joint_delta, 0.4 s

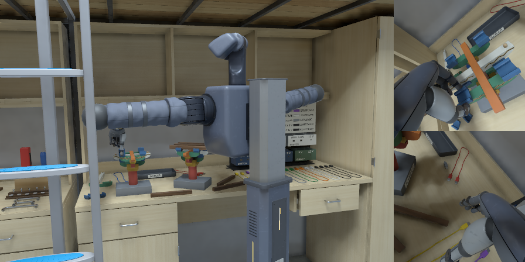R joints 15 101 -35 128 88 -35 23, 383 -326 156, -18 20 -96, 96 26 -12, 96, tips 15 -12 123, 21 106 124, 4 106 125, -13 107 122, -28 104 102. L joints 83 78 -84 116 76 -55 21, 508 318 213, 0 0 -100, -93 36 0, 15, tips 15 -25 124, 15 -67 126, 6 -44 74, -10 -40 65, -21 -39 59. Torso joints 678. Base. Camera -918 893 478, 81 -58 -11, -58 -81 -2

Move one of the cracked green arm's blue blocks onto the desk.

Rt500500500 L505500505500507491498485t501493499i501505499m500500495r500500496l501499497
